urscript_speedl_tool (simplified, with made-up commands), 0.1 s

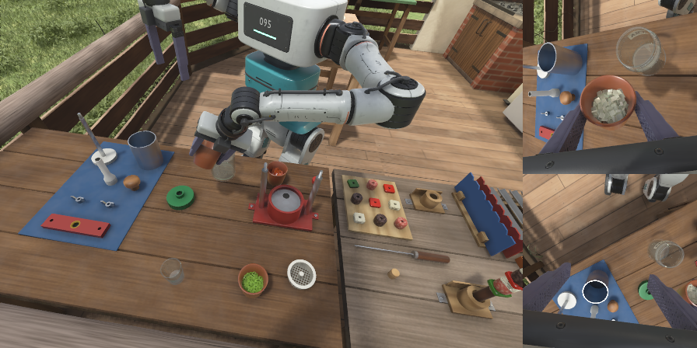R -255 337 730, 0 100 0, 71 0 -70, 128. L -131 485 503, -45 84 30, 89 45 6, 70. Base. Camera 670, 4 74 67, 100 -6 0

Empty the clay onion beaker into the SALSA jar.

right: speedl(in_tool([0.000, 0.000, 0.000, 0.00, 0.00, 0.00]), a=5)
right: rq_move(0)
left: speedl(in_tool([0.103, -0.052, 0.113, 0.03, -0.14, 0.57]), a=5)
left: rq_move(146)
set_base([0.000, 0.000, 0.00])
